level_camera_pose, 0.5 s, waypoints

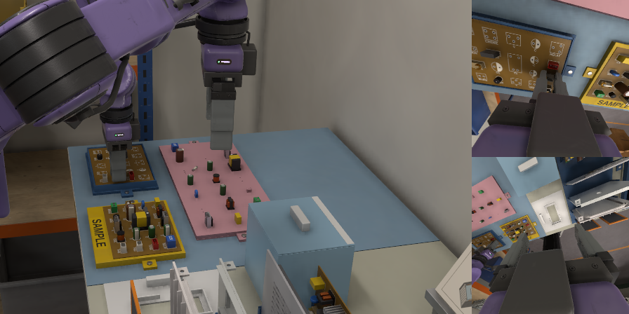R -8 369 861, 0 100 0, 9 0 -100, 94. L -217 650 1246, 0 100 0, 28 0 -96, 17. Base. Camera 1484, 2 44 90, 100 -4 0
R498592465500600500509500400094 L446663561500600500528500404017 B500500500

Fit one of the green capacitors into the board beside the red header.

L461655562
